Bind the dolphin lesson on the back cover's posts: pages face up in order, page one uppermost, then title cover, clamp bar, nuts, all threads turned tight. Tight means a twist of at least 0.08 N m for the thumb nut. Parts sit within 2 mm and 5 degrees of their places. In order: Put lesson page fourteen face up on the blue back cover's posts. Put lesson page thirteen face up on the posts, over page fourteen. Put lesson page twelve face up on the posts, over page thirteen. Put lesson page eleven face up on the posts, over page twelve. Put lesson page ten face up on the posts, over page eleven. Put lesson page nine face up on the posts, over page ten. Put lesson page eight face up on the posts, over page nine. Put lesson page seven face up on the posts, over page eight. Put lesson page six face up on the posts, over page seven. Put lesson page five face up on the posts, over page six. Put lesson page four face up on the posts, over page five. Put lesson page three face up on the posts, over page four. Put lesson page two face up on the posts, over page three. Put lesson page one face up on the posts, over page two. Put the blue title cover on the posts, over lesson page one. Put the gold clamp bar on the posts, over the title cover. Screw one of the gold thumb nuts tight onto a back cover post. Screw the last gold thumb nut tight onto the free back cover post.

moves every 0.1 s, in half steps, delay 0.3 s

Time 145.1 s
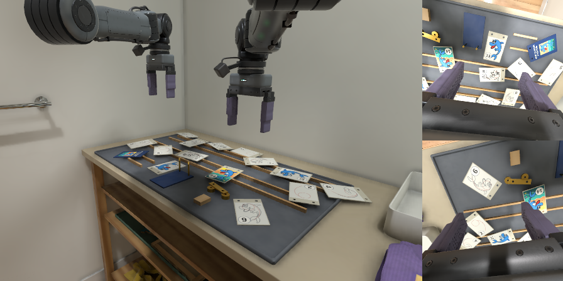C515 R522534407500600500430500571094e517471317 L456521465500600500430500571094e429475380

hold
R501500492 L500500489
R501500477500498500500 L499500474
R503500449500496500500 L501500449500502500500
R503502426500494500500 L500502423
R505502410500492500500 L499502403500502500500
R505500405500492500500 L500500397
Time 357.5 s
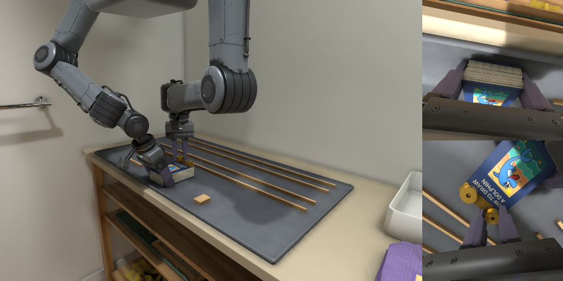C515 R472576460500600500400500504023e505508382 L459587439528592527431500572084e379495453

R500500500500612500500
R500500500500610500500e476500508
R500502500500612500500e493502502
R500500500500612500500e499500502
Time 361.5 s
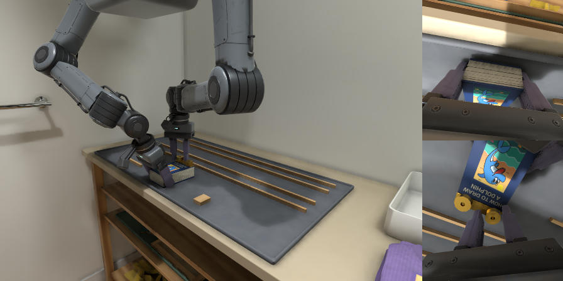C515 R472576460500600500400500496033e510507379 L459587439528592527431500572084e379495453

R500498500499394502500e498502521
R501500498500392500500
R502500501500392500500
R498500499500392500500
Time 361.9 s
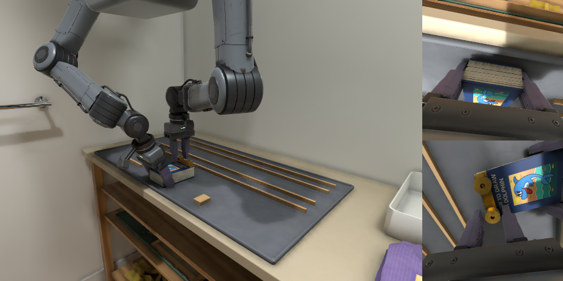C515 R471576460500600500436500423033e510508382 L459587439528592527431500572084e379495453

R500502500500394500500
R500502500498394499500
R500500500498392499500e501502526
R500500500500392500500e499502508
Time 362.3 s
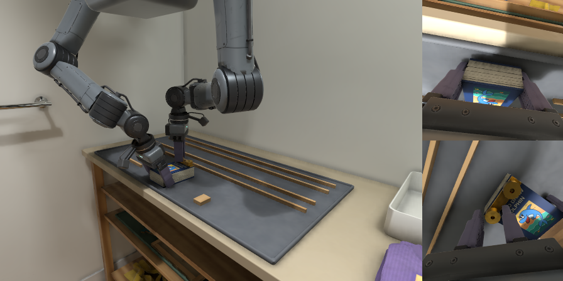C515 R472576460500600501515501401033e512508389 L459587439528592527431500572084e379495453

R499500497500394500500e497500501
R498500499500394500500e498500499
R500500500500392500500e498498499
R500500500500398500483e498500499
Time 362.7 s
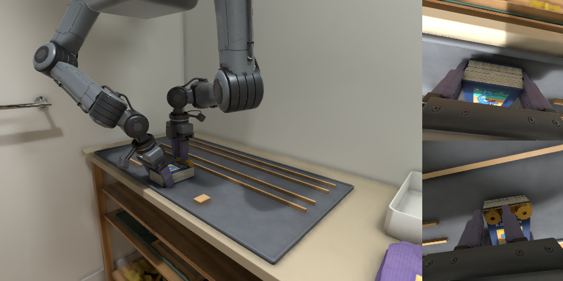C515 R472576460500600500583500444033e513508392 L459587439528592527431500572084e379495453

R500500500500438500500
R500500500500480500500
hold
hold
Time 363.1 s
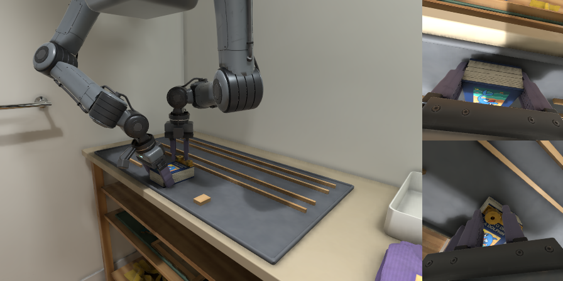C515 R472576460500600500600500509033e513508393 L459587439528592527431500573084e379495453

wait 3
R500500500500546500500
R500500500500594500500
R500500500500608500500
R500500500500608500500
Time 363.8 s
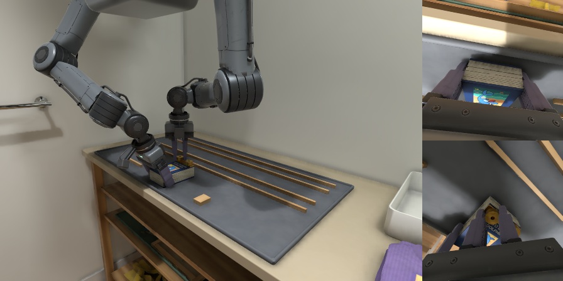C515 R472576460500600500600500496023e512508391 L459587439528592527431500572084e379495453

R500500500500608500500
R500500500500608500500
R500500500500608500500
R500500500500608500500
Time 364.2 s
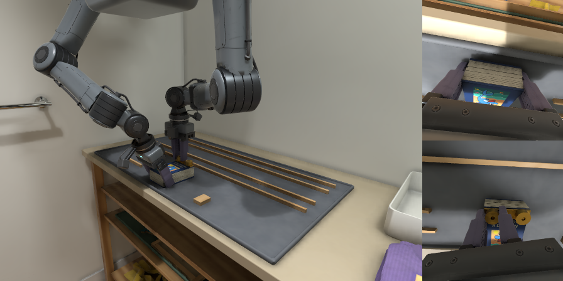C515 R472576460500600500572500431023e510508384 L459587439528592527431500572084e379495453

R500500500500608500500
R500500500500608500500
R500500500500606500500
R500500500500606500500
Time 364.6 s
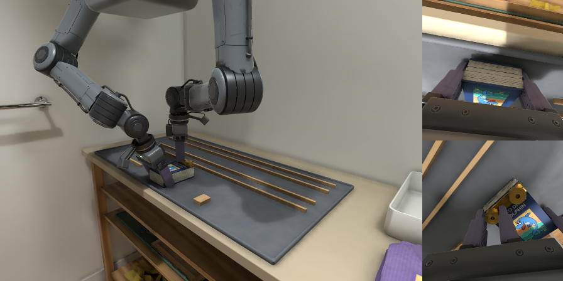C515 R472576460500600500496500400023e510508380 L459587439528592527431500572084e379495453

R500500500500608500500
R500500500500608500500
R500500500500608500500
R500500500500608500500
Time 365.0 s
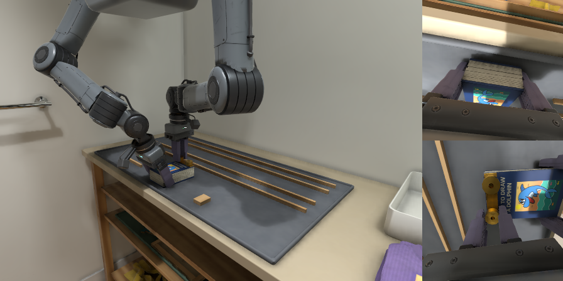C515 R472576460500600500417500444023e509508379 L459587439528592527431500572084e379495453

R500500500500608500500
R500500500500608500500
R500500500500606500500
R500500500500606500500e479502515
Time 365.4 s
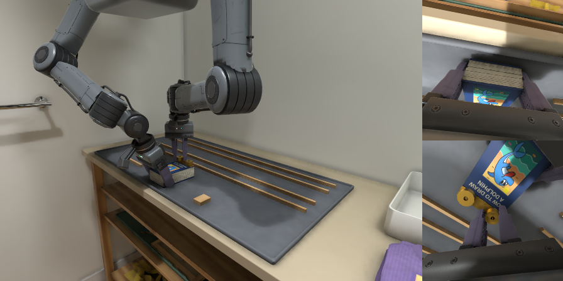C515 R472576460500600500401500515023e508508379 L459587439528592527431500572084e379495453

R500500500500608500500
R500500500500608500500
R500500500500608500500
R500500500500606500500
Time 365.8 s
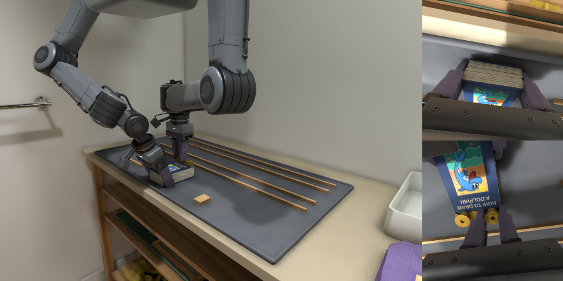C515 R472576460500600500444500583023e504508382 L459587439528592527431500572084e379495453

R500500500500606500500e471498512
R500500500500608500500e487498506
R500500500500608500500e497500501
R500500500500608500500e501500503
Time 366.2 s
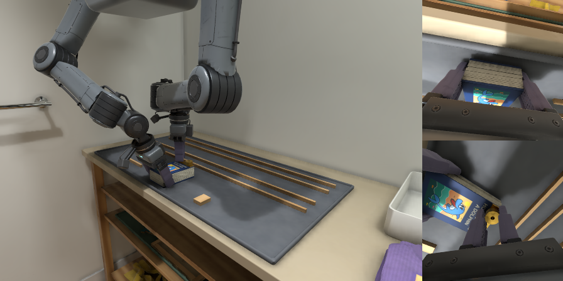C515 R472576460500600500534500594023e497508385 L459587439528592527431500572084e379495453

R500500500500608500500e501500503
R500500500500600500500e502500501
R500500500500562500500
hold
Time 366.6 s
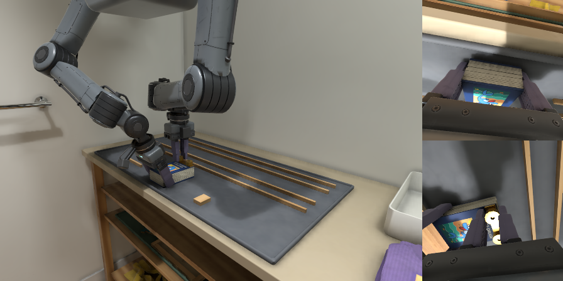C515 R472576460500600500588500547023e496508385 L459587439528592527431500572084e379495453

hold
R500500500500500500510
hold
hold
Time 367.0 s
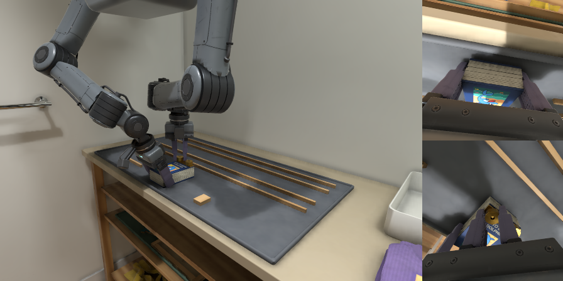C515 R472576460500600500599500511023e496508385 L459587439528592527431500572084e379495453

hold
R500500500500492500500
R500500500500454500500
R500500500500412500500
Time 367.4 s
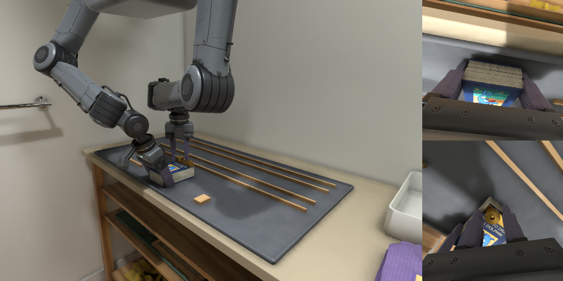C515 R472576460500600500599500510033e496508385 L459587439528592527431500572084e379495453

R500500500500394500500
R498500499500392500500
R500500500500394500500
R500498500499394502500
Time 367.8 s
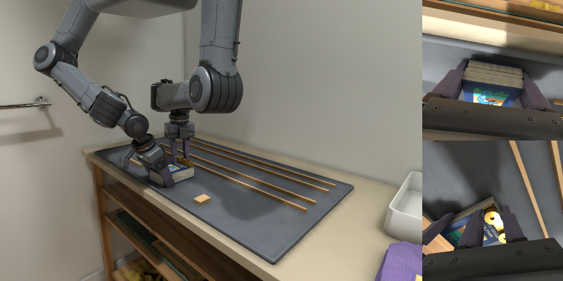C515 R472576460500600500571500570033e502508384 L459587439528592527431500572084e379495453

R498500499499392502500
R498500499499392502500
R500500500500394500500
R500500500500394500500
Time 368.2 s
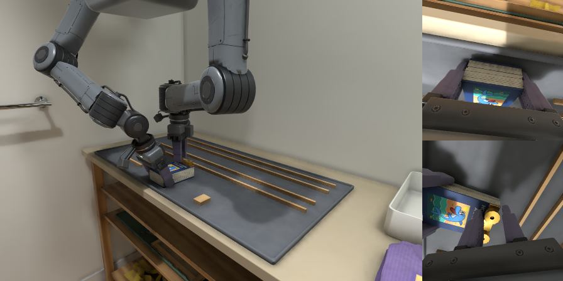C515 R472576460500600500506500600033e507508381 L459587439528592527431500572084e379495453

R500500500499392502500
R500500500499392502500
R500500500500392500500
R499500502500394500500
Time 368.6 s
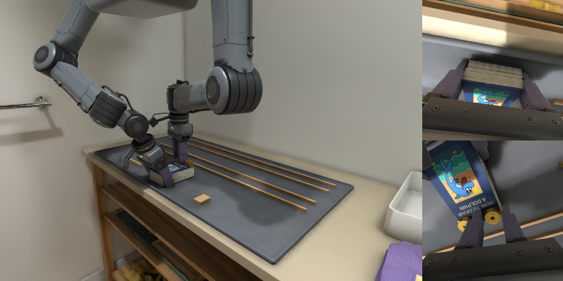C515 R472576460500600500423500563033e509508379 L459587439528592527431500572084e379495453

R497500501499394502500
R500500500499392502500
R500500500500392500500
R500500500500394500500
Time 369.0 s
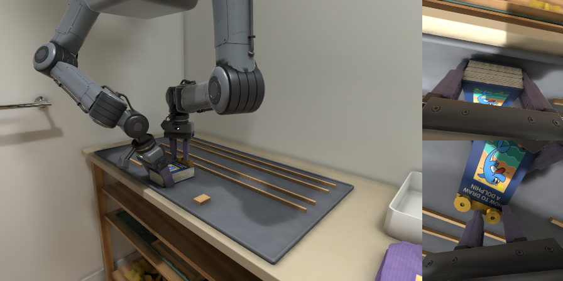C515 R472576460500600500400500496033e510508379 L459587439528592527431500572084e379495453

R500500500500394500500e500502522
R500500500500392500500
R500500500500392500500
R498500499497392501500
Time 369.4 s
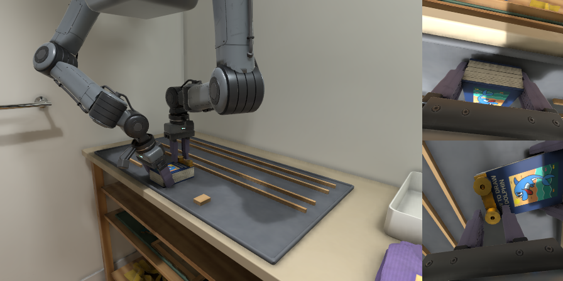C515 R472576460500600500436500423033e511508383 L459587439528592527431500572084e379495453

R500500500497392501500
R500500500500394500500
R500500500500394500500e515498532
R500500500500392500500e504498517
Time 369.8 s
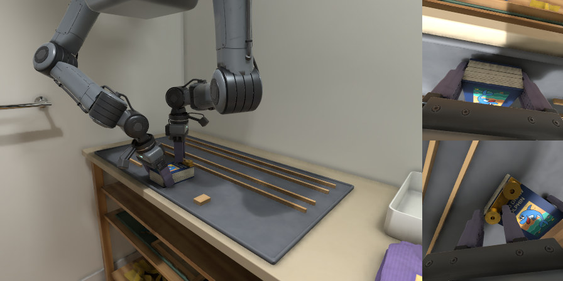C515 R472576460500600500525500403033e511508389 L459587439528592527431500572084e379495453

R498500499500394500500e499500504
R499500497500394500500e498500499
R500500500500392500500e498498499
R500500500500400500483e499498502
